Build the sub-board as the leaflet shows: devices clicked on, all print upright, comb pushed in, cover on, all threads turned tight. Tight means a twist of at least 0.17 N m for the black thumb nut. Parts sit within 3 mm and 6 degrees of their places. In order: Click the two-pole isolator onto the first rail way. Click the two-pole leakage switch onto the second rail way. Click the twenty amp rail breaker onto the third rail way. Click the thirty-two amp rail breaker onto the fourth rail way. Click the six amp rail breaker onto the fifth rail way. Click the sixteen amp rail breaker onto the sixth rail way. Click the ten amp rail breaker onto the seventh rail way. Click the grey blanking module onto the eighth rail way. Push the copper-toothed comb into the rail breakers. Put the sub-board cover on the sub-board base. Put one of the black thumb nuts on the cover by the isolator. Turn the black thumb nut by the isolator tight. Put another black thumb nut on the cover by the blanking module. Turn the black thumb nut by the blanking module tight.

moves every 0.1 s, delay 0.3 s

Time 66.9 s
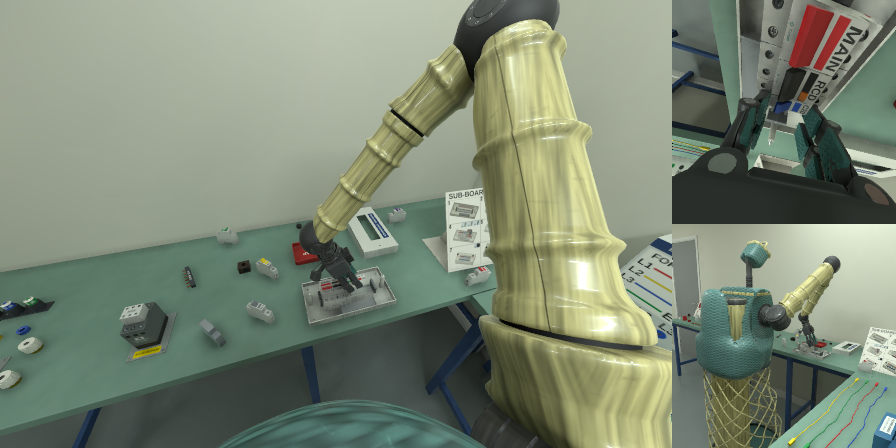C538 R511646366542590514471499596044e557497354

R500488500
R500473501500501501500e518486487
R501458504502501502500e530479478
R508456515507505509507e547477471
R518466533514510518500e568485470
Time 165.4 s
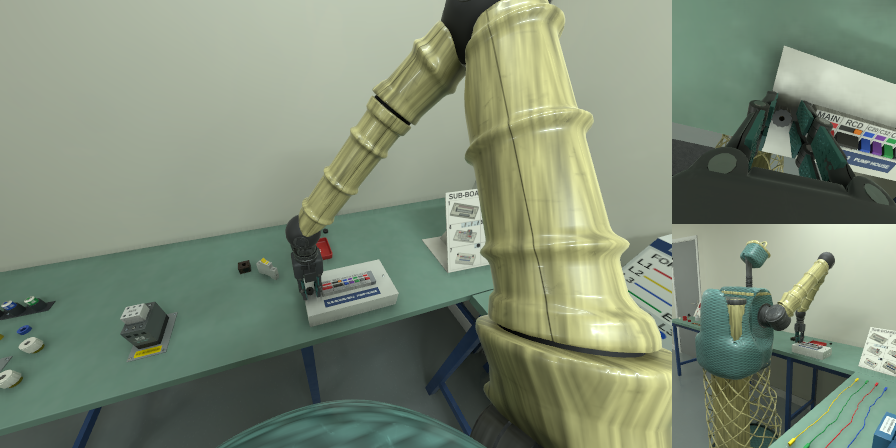C538 R479647358500600500596500528029e550492350

R503499478
R506499473
R506499474e495490490
R507499485
R507499497
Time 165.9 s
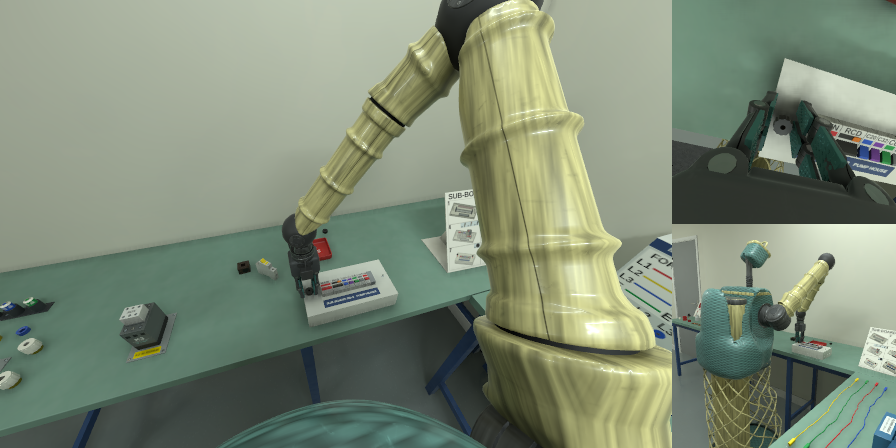C538 R477647358500600500596500528029e547491350

R503499511
R497500522
R495500528e510512512
R495501526e508512511
R497500517
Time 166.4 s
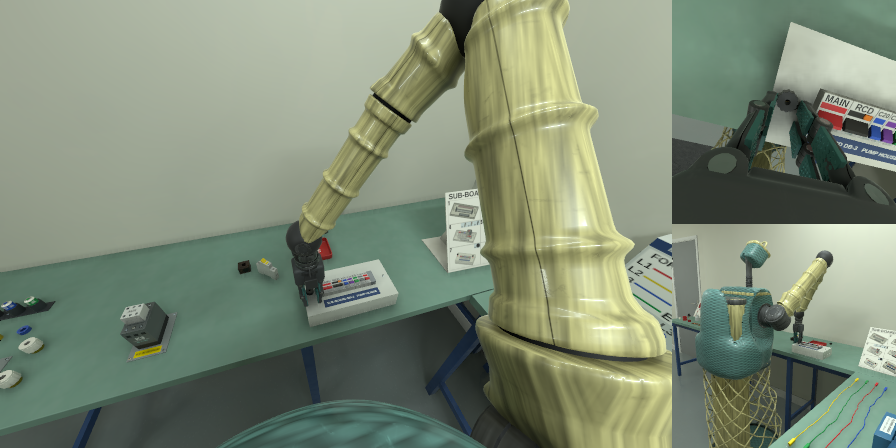C537 R480646353500600500596500528029e547489348

R501500507
hold
hold
R498500500
R494500497
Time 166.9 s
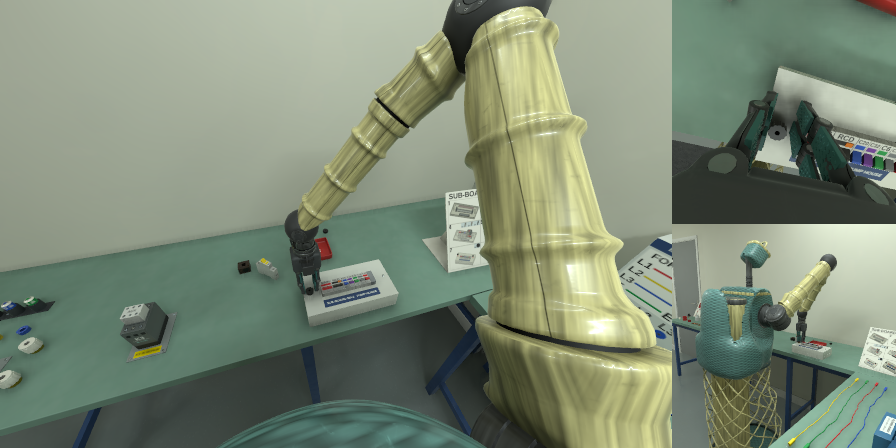C538 R478646362499600500596501528029e551494352

R497500487
R503500478
R506500473e493490491
R506499474e495490491
R507499485e500494494
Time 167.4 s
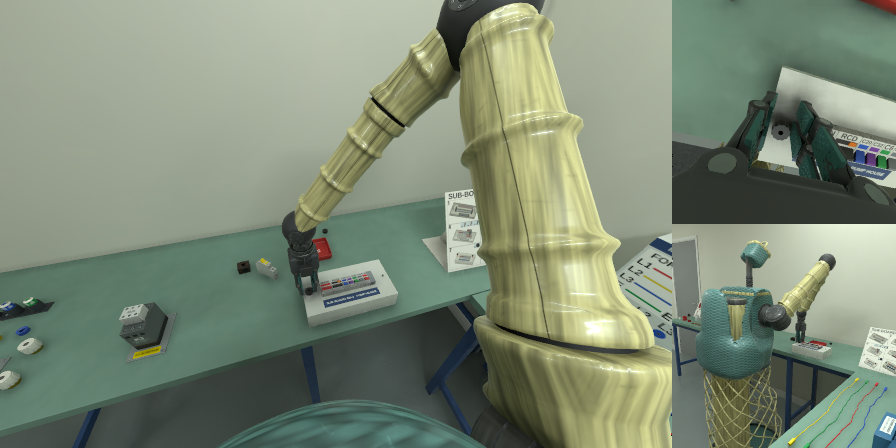C538 R476646360500600500596500528028e548492350

R507500497e507499499
R503500511e511505506
R497500522e510510510
R495500528e509512511
R494501526e506511510
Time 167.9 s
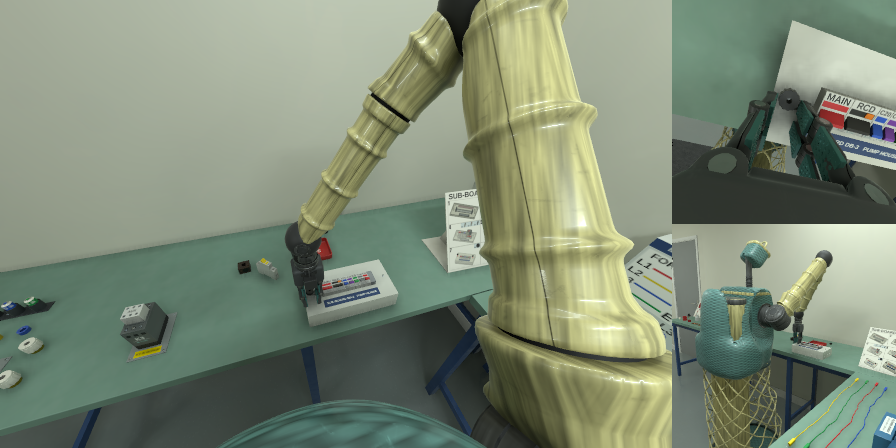C537 R481646351500600500596500528028e547488347

R493500516
R494500503
R497500488
R502500478
R506499473e492489490
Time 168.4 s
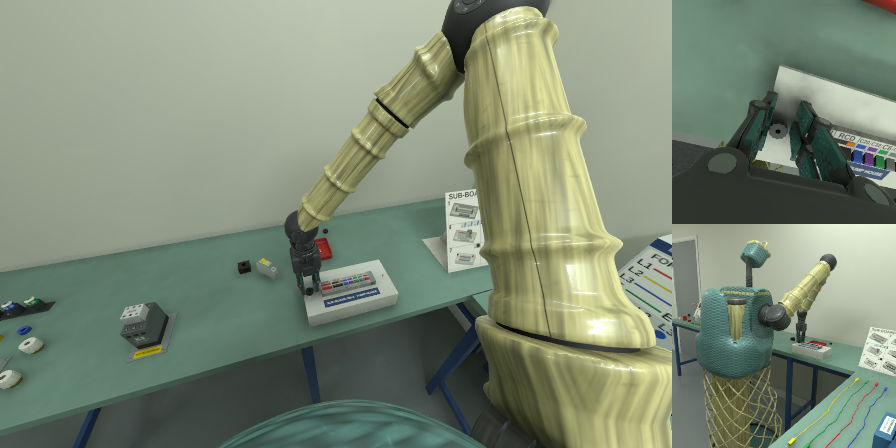C538 R477647362500600499596501528028e550494352

R506499474e495490490
R507499485
R507500497
R503500512
R497500522
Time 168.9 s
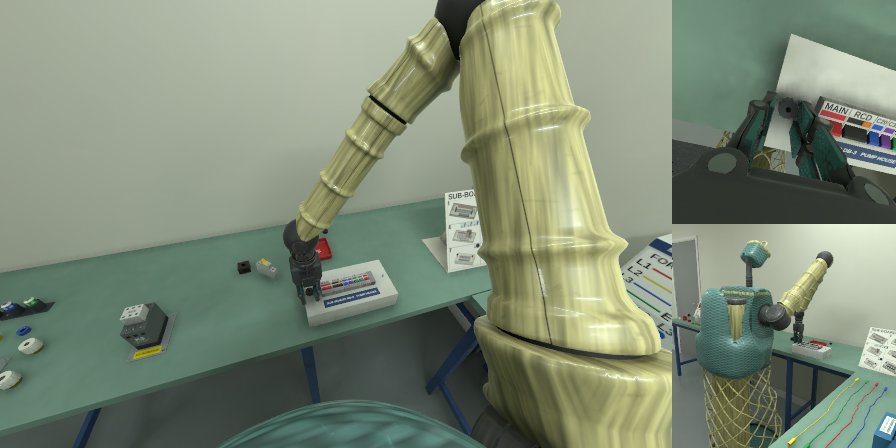C538 R479647352500600500596500528028e545489347

R495500527e510513512
R494501526
R493500516
R493500503
R497500488
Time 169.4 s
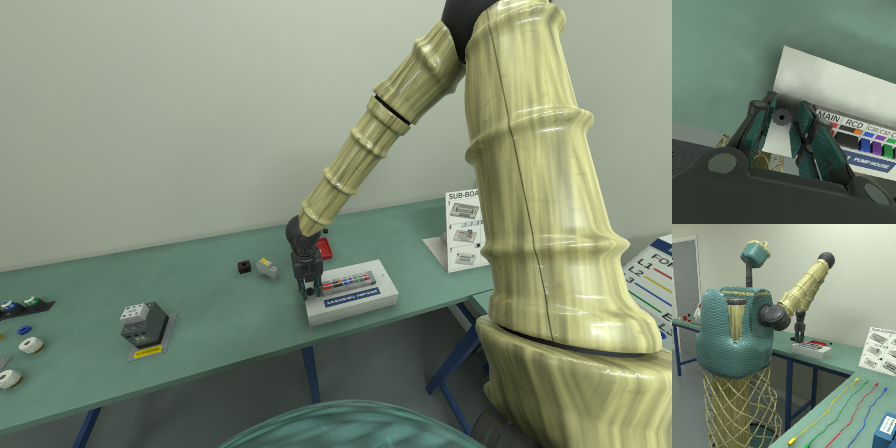C538 R479646358500600500596500528029e550492350

R503500478
R506499473e493489490
R507499474e496491492
R507500484
R507500497
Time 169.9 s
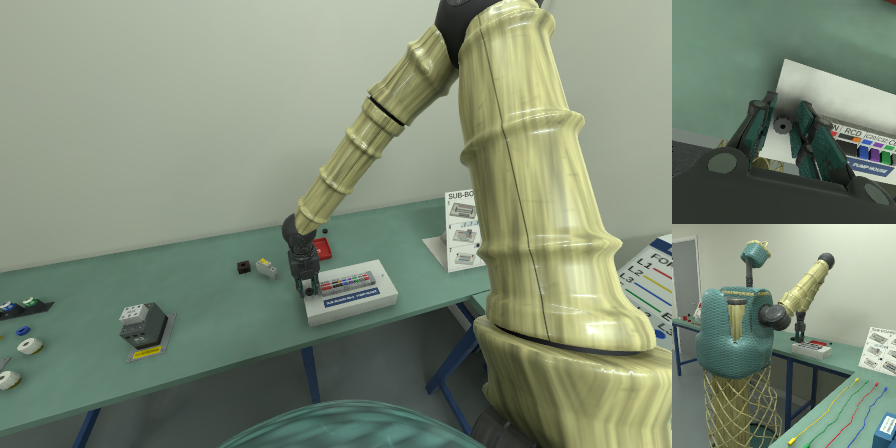C538 R477647358500600500596500528029e546491349

R503500512
R497500522
R495500528e510512511
R494501528e507512510
R492500518
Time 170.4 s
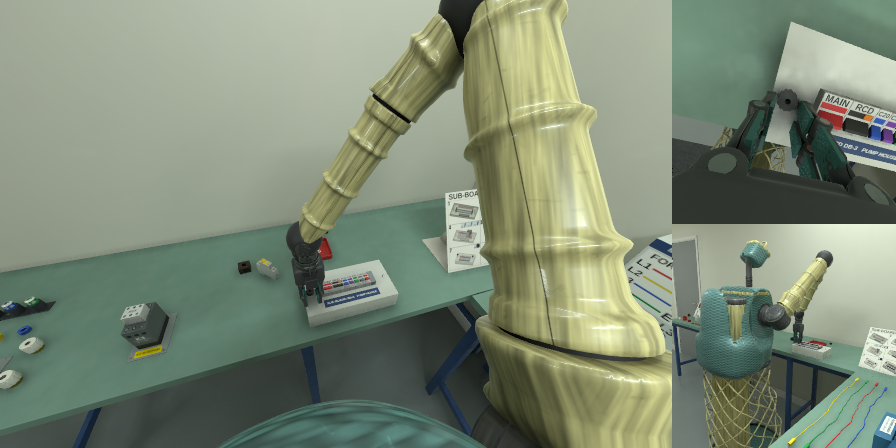C537 R480647353500600500596500528029e547489348

R493500504
R497500489
R503500478
R506499472e492488490
R506499473e495490491
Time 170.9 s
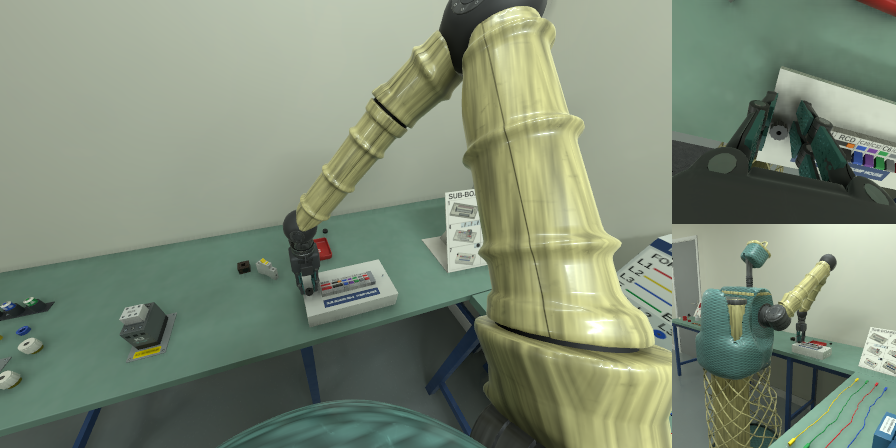C538 R476647361500600499596500528028e549493351

R507500484
R508500496
R503499510
R498500518499500500488
R496500516
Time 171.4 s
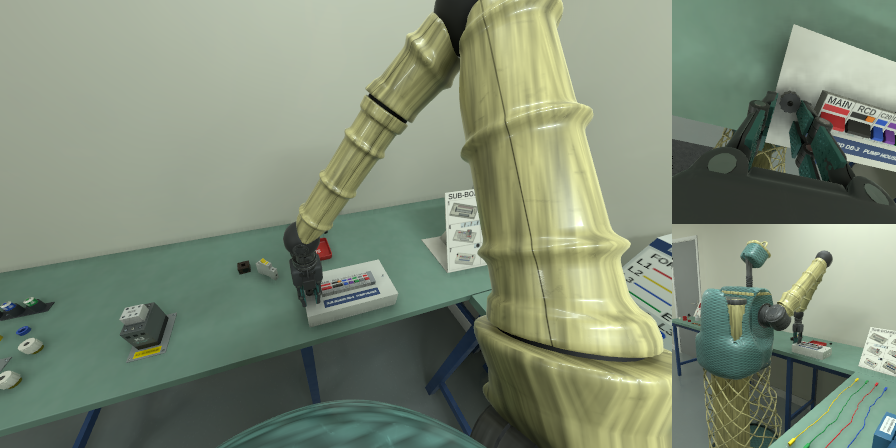C538 R480647351500600501596500528028e545488347

R496501509
hold
hold
R499501506
R499501506502501500490
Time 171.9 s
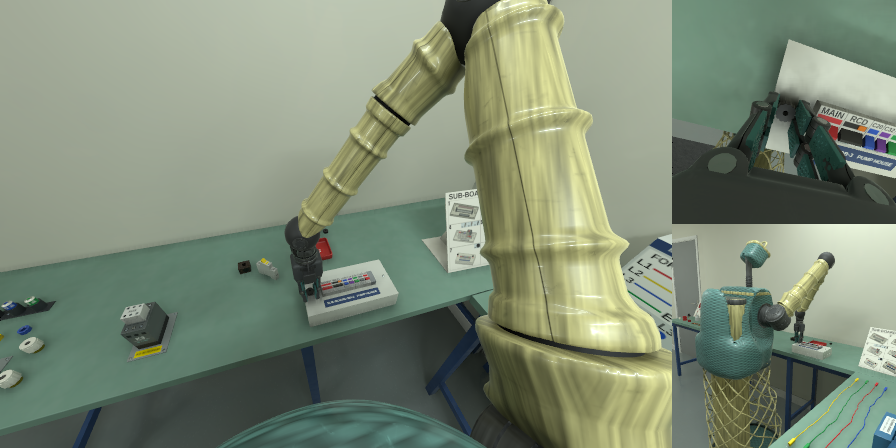C537 R479647356500600499596500529024e549491350

hold
hold
R499501506501506500500
R499501506502512500500e491495495
R499501506502521500500
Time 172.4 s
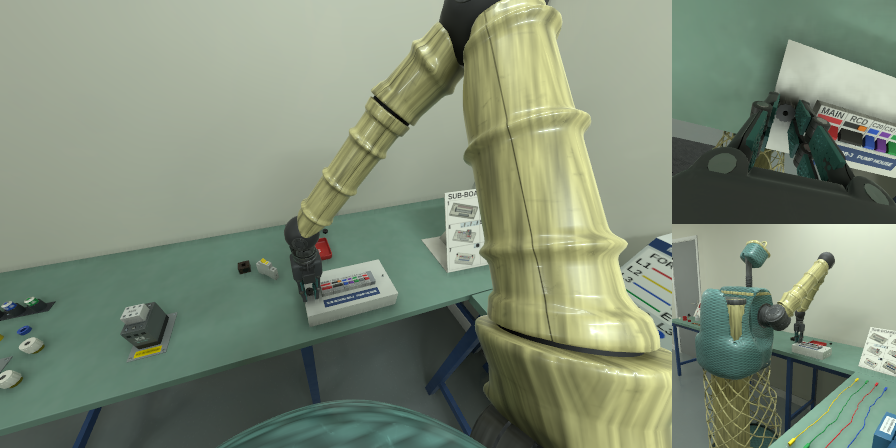C537 R479647356500600499596500529024e548491350

R499500506502528500500
R499500505501524500500
R500500503501516499500
R500500503501509499500
hold
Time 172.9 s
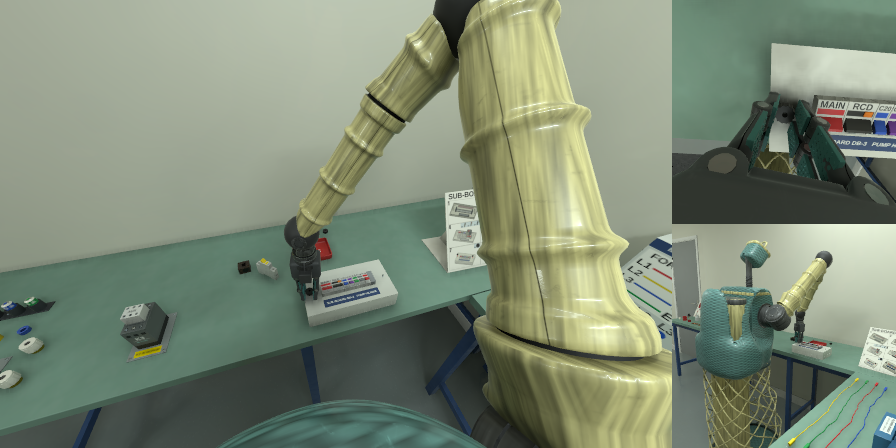C537 R478647356500600499600500502023e544488347

R500500502501500500500
hold
hold
R500500502501505500500
R500500502501510500500e494497496
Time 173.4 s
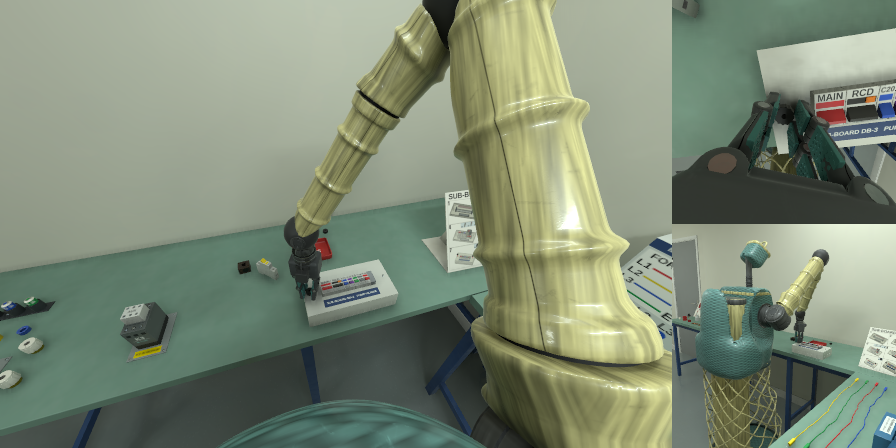C537 R478647356500600499599500486022e540486345

R500500502501511500504
R500500501500511500500
R500500501500508500500
hold
hold
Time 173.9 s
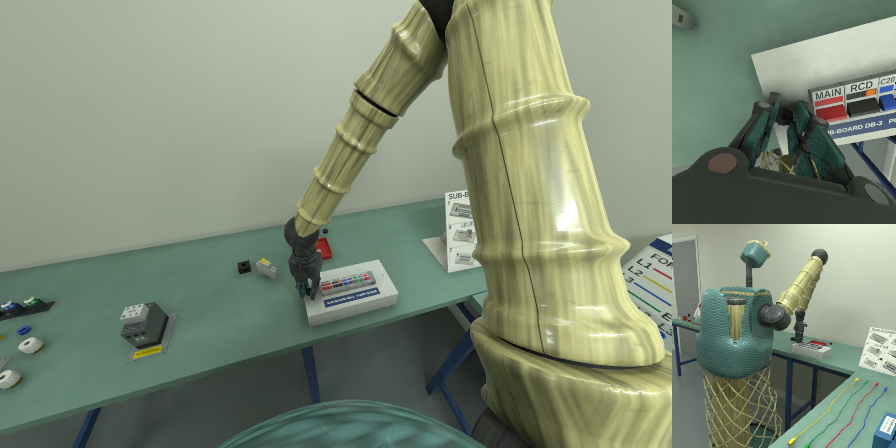C538 R478647356500600500597500475021e538485343

hold
hold
R500500501500502500510
hold
hold
hold
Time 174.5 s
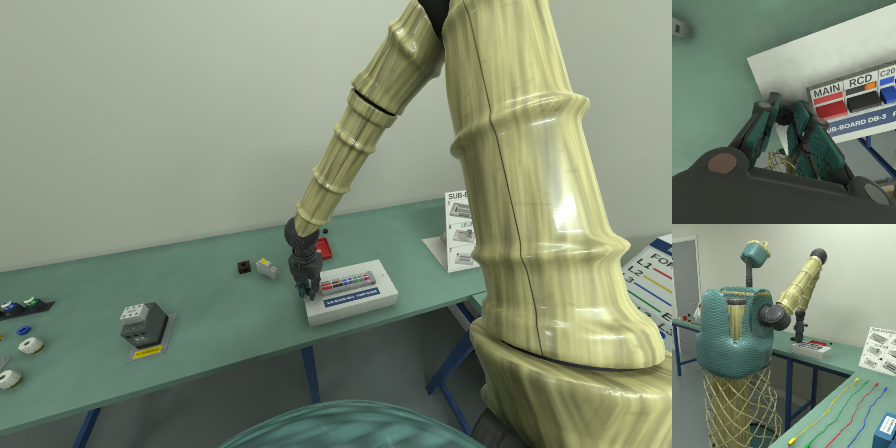C538 R478647356500600500595500469021e537485342

R500496500
R500488500
R501474501
R501459502501499500500e532483485
R501455513504497502515e537483483
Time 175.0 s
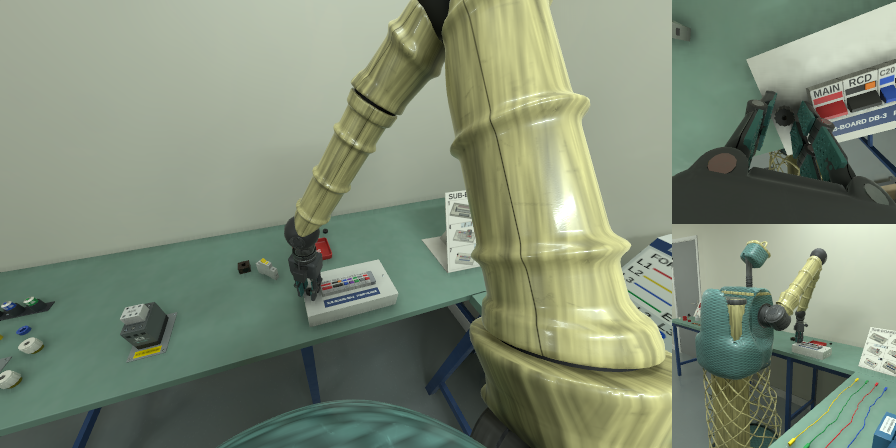C538 R478646357500600500595500468031e538484342

R503462533508494504500e533488486
R503474550511491505500e526495493
R504485558512489504500e518501500
R505492561511488503500e513507507
R505495561510489501500e512512513
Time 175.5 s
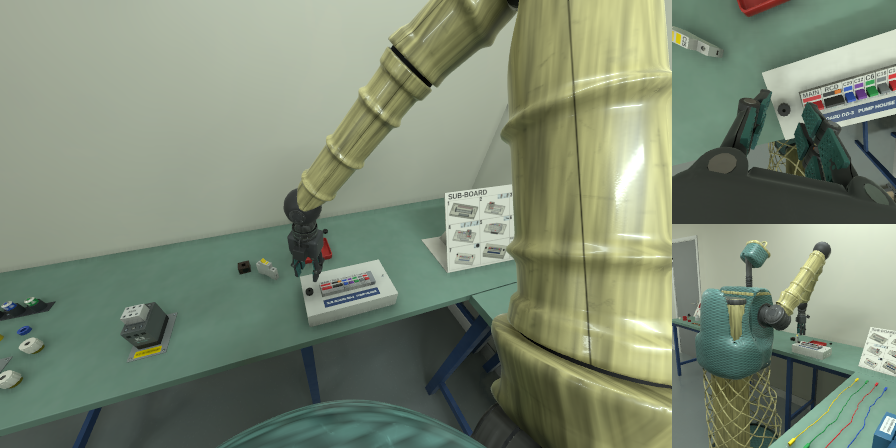C537 R479627364496600506596505472047e553477335

R506498561508489499500e513518519
R506500561505489498500e515524524
R506502559503489497500e515529527
R506503556501490496500e513532529
R505504553498490495500e509535529
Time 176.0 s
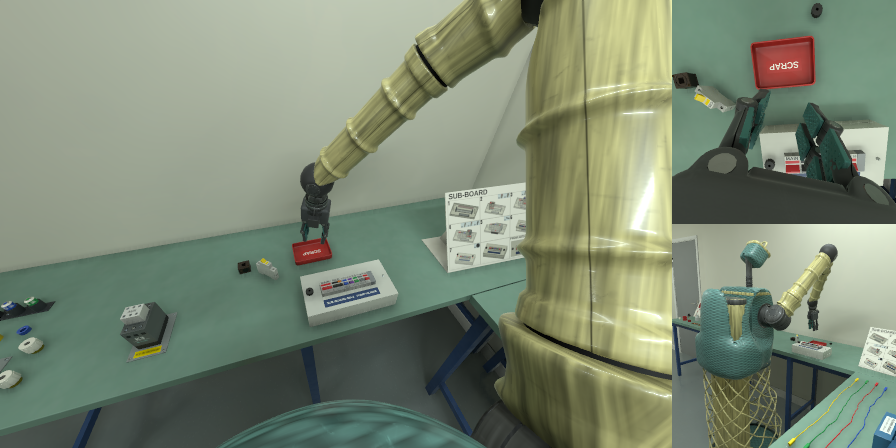C537 R481621396489597522599512495046e563482340

R504505549496491495500e504536528
R503507545494491495500e501537527
R503507542492492495500e495537526
R504511539491493496500e490537525
R503517535491493496500e486538524
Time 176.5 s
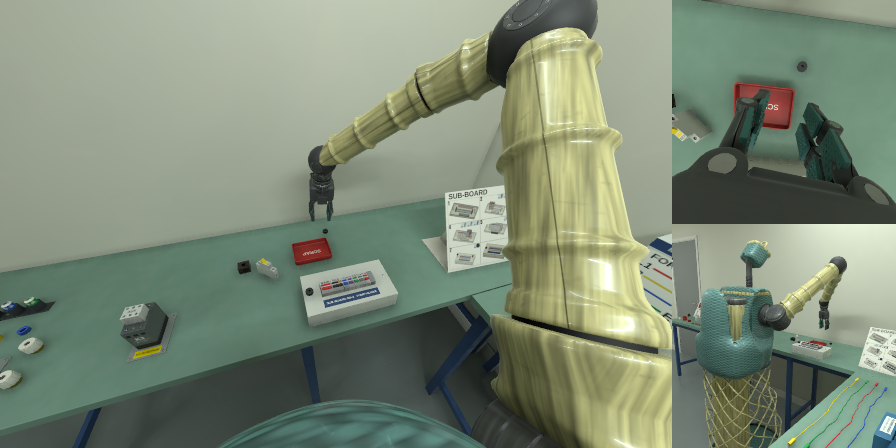C538 R484623426492598519599505514047e570500356

R502525527493494497500e485536521
R501533516496497498500e487530516
R501538507498499499500e490525512
R500540502e492522510
R500536500e494518508
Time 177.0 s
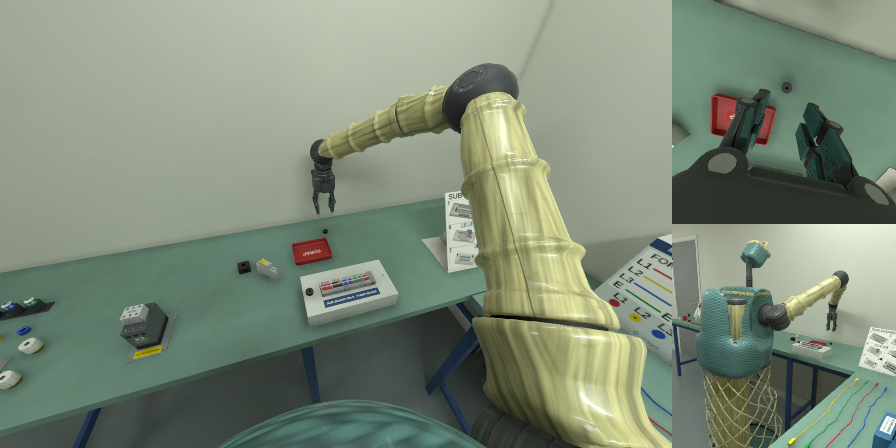C538 R486631446499600502596501527047e564521369

R500527500e496512505
R500515499501500500500e498507503
Re500503501
R499500499
hold
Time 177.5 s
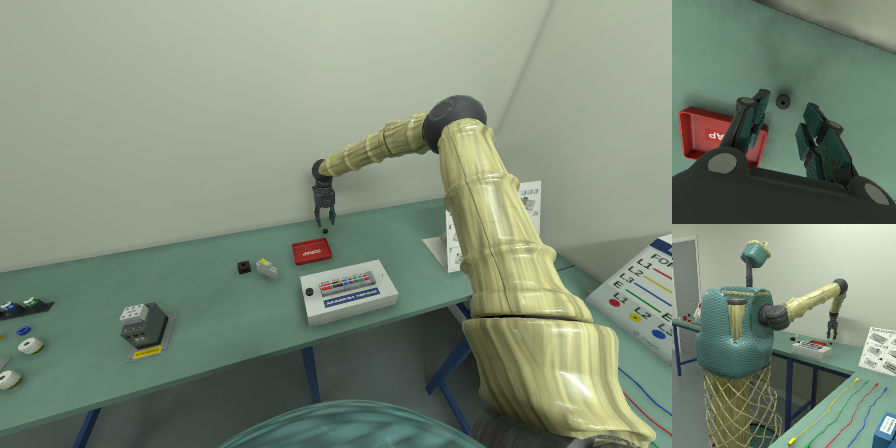C538 R486650449500600499596500528047e560533374

hold
R499509500500500500487
R499519500
R499524500
R499522500
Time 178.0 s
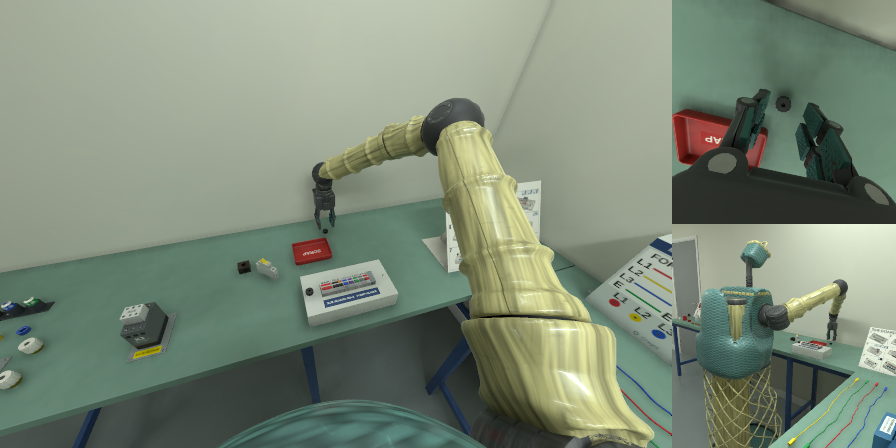C538 R486652449500600500596500528046e560534375

R499513499
hold
R500499499
R500499499500500500479
hold
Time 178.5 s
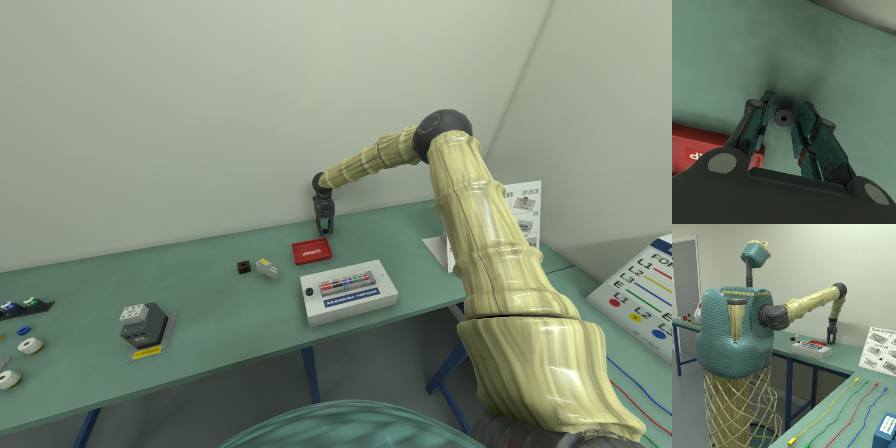C538 R486662449500600500596500528034e557539377

hold
hold
hold
hold
R500492500e503497499
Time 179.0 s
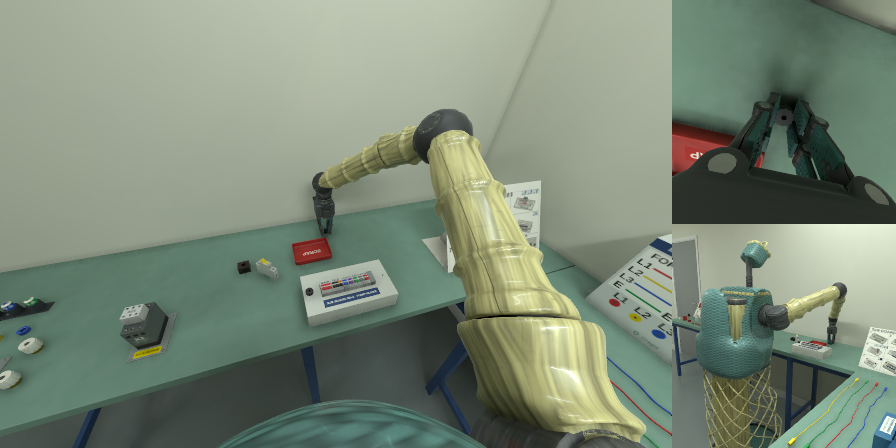C538 R486662448500600500596500528021e557539377

R500481500e505491497
R500465499e507481493
R499452499e509475490
R501448497501498500500e512471488
R505451492503496500500e517469486
R512462484506491501500
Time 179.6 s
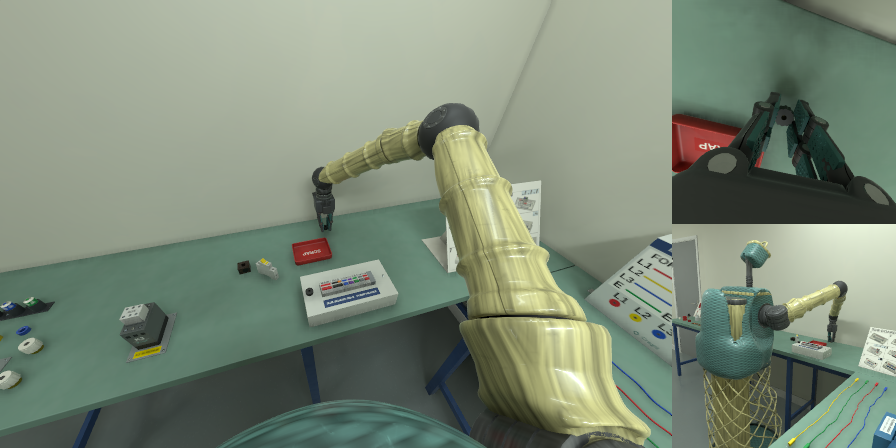C538 R486656448500600500596500528021e559534375

R518474476509486502500
R522485470510484501500
R523490467510483500500e537474476
R523494465509481499500e537479477
R525495463507480498500e535482477
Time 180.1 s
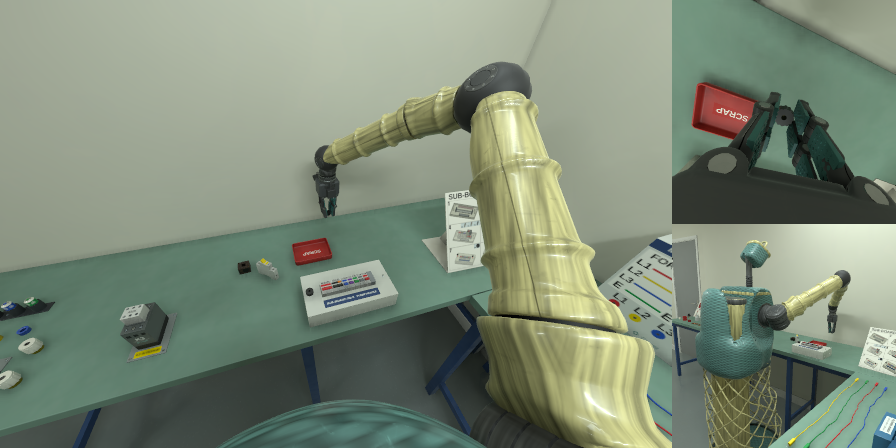C538 R491632442497600510591499540021e572517366

R528496460506479496500e535483476
R531497457505478494500e537487475
R533498454502476493500e539491474
R534500451499475492500e540495475
R535502449496474492500e541501476
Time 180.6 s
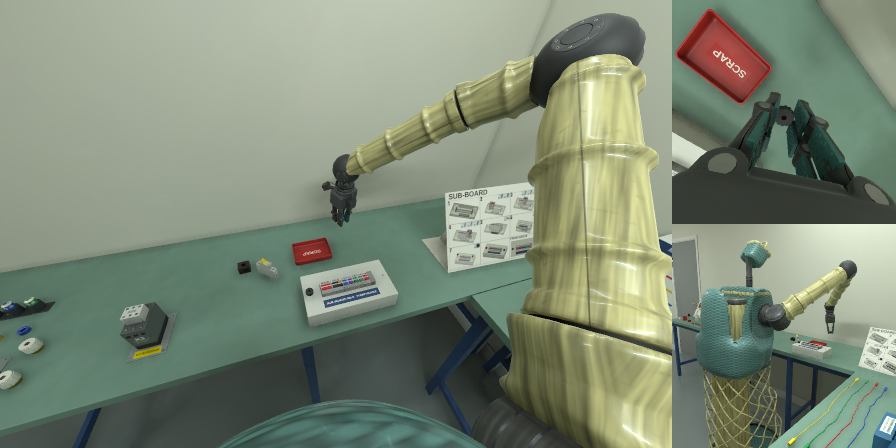C538 R505628422493597525571487569021e592505353

R535505449493474491500e541506478
R535507449490473492500e541512480
R534510450488474493500e539516482
R531515456487477494500e533520488
R526520464488481495500e524520495
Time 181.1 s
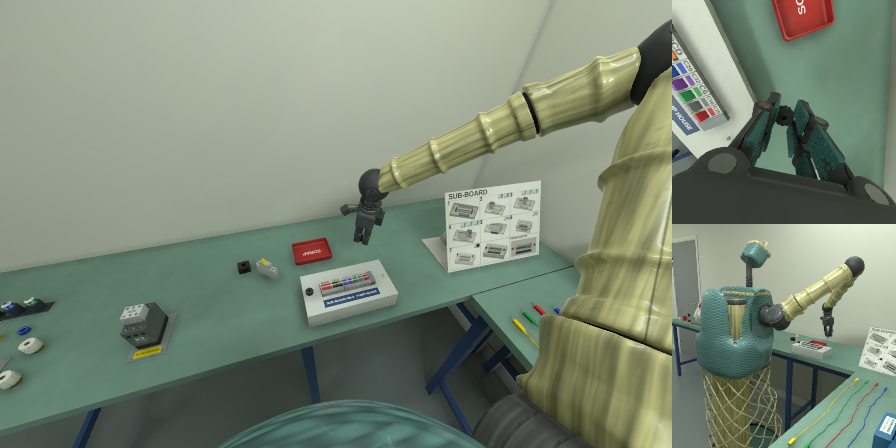C538 R524628396495598521529481594021e614503339

R515521479491488497500
R505519492
R500511499
R499503500500500500500
hold
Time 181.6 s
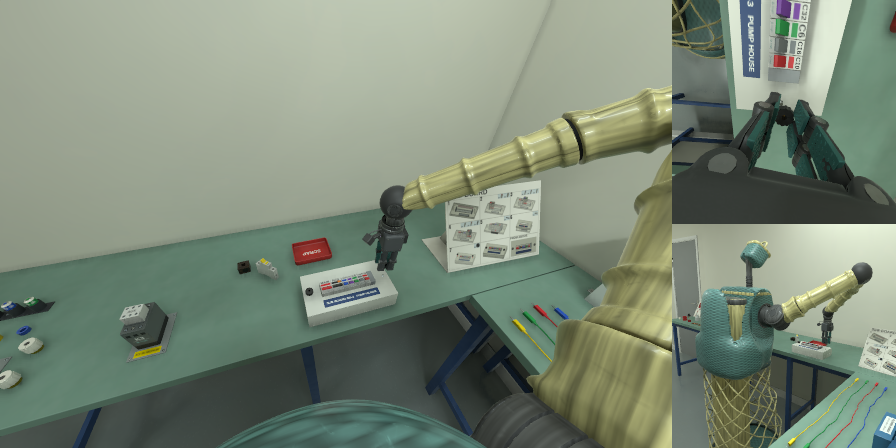C538 R538635376499600502491498600021e630512334

hold
hold
hold
hold
R499499500
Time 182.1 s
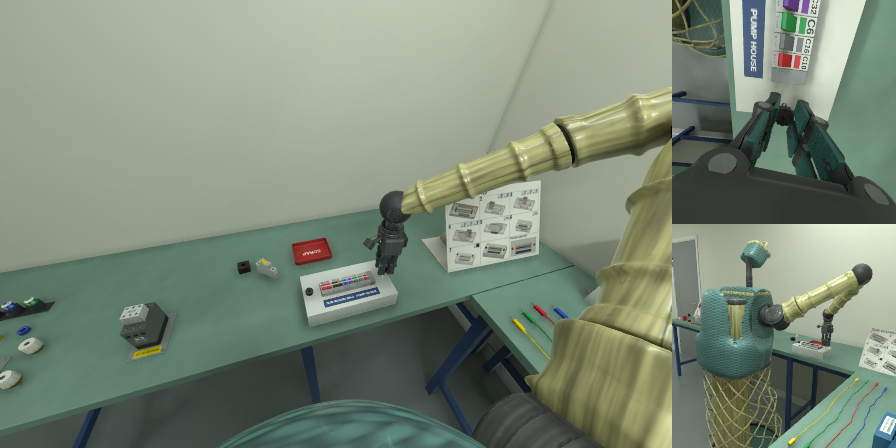C538 R539639375500600500489500599021e629513335

R499499500
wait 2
R500506500
R500512501
R500514501500501500500
R500511500500503500500
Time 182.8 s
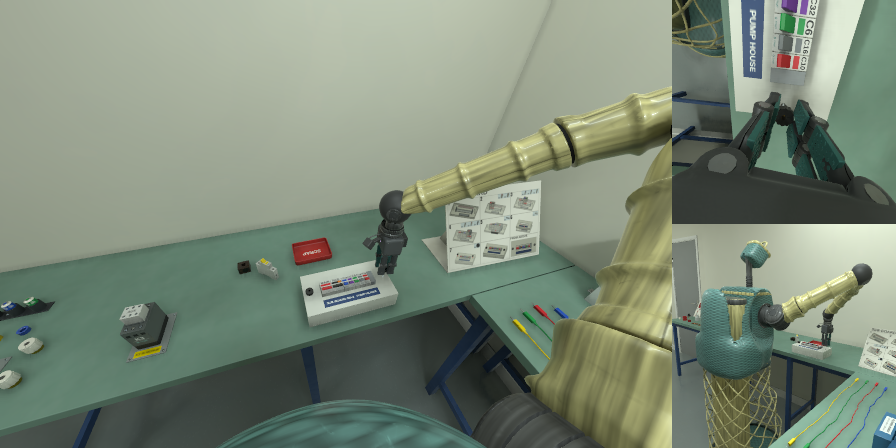C538 R539639375500600500489500599021e629513335

R500505500500512500500e497501503
R499501501500523500500e496497502
R499500501500535499500e492492501
R499500501500545499500
R499500501500549499500e486486501
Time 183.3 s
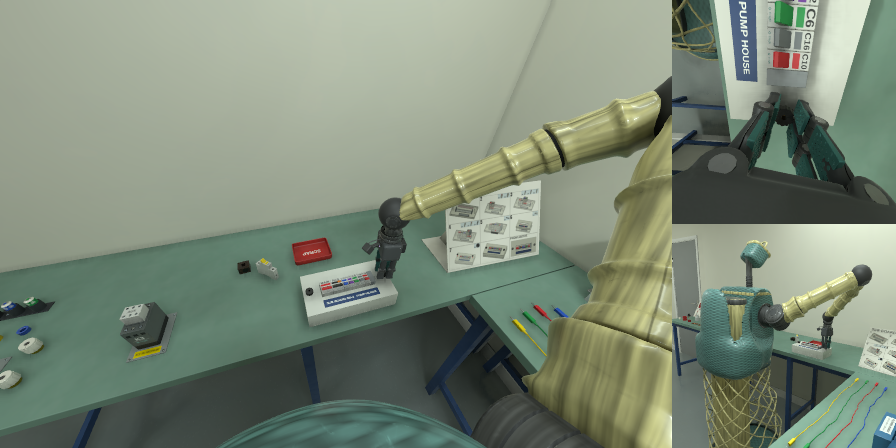C537 R539645375500600500497500600021e627514338

R499500501500549499500
R499500501500547499500e483484501
R499500501500543499500
R499500501501533499500e487489500
R499500501501521499500
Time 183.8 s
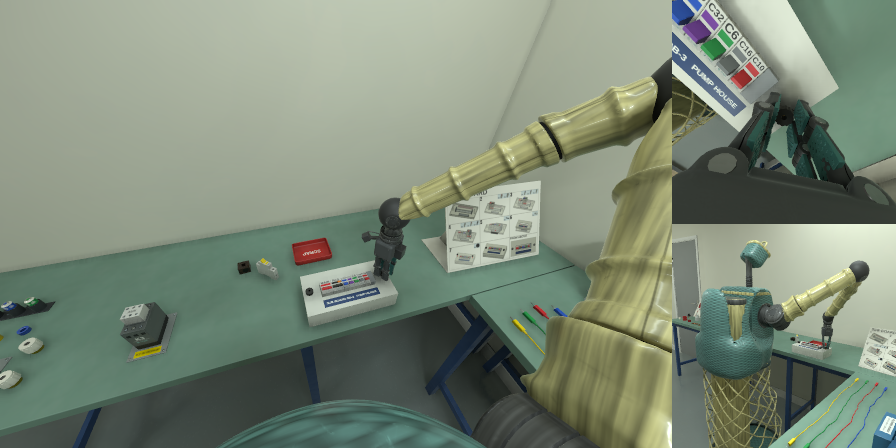C537 R539645375500600500569500572021e621508338

R499500501500510500500
hold
hold
R499500501500500499510
R499500501500500499507
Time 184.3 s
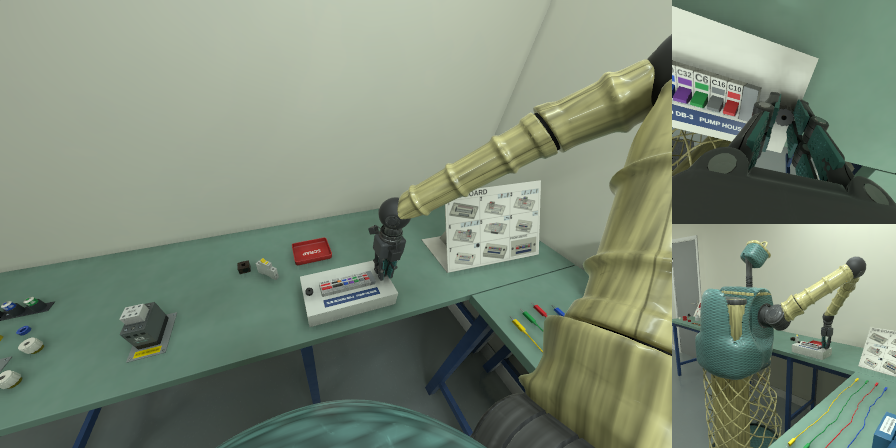C538 R539645375500600500596501529021e616503338

hold
hold
R500500499
R498502498
R496504495
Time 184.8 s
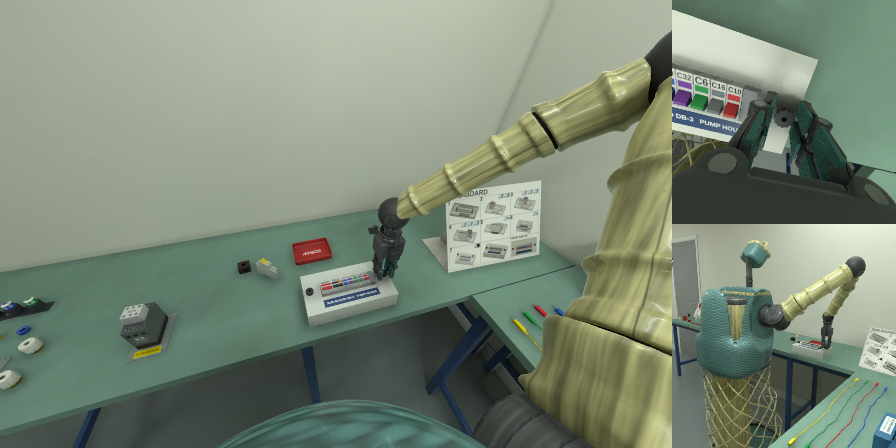C538 R539645375500600500596500528028e615503338

R499503488
R504501481
R506500485500500501500
R506499496
R502500511
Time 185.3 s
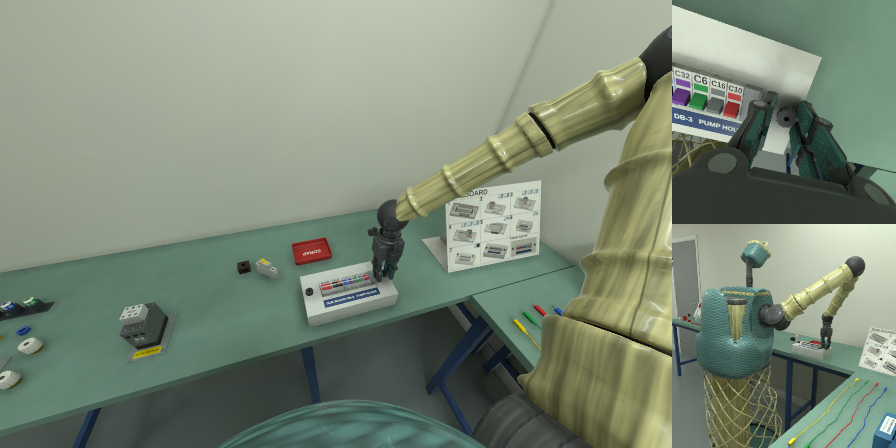C538 R538646374501600500596499528028e614502338

R496500522e498507508
R494500528e495508511
R493500526e493507511
R492500516
R493500502
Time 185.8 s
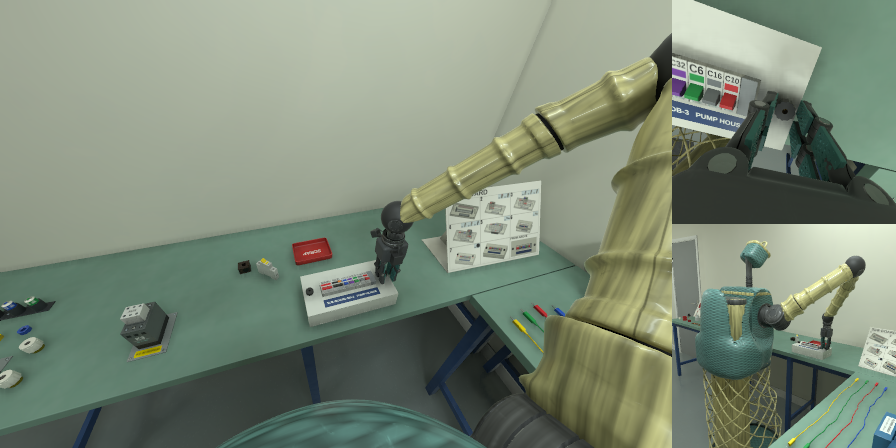C537 R540646374500600500596500529028e616503338

R497499488
R503499478
R505499472e507494490
R505499473e510496490
R506499484
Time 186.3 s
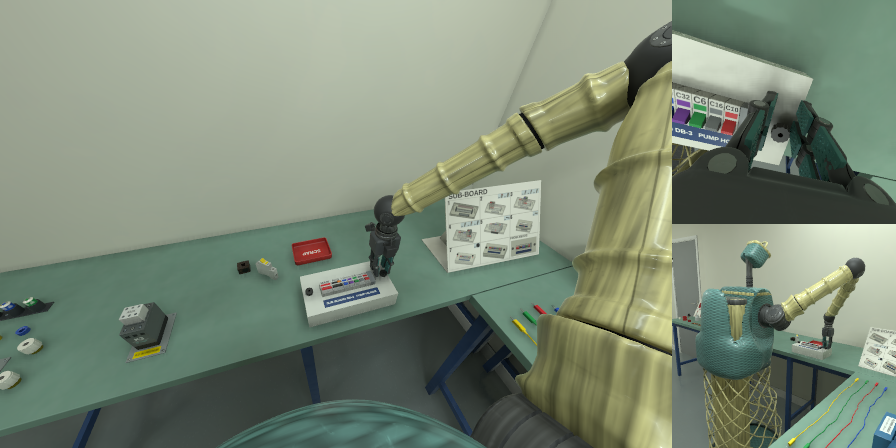C538 R537646379500600500596500528028e612503340

R506499496
R502499511
R496500522
R494500528e494507511
R493500526e494507511
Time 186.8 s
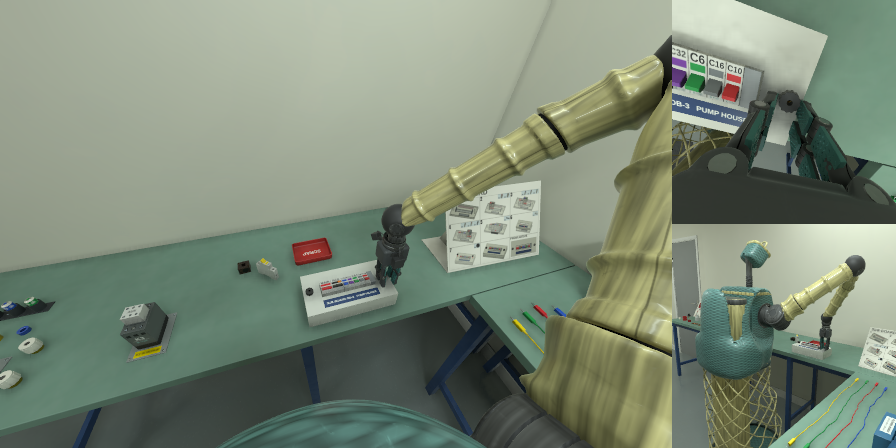C538 R540646370500600500596500528028e616501336

R492500516e492503508
R493500503
R497499488
R503499478
R505499472e507493490
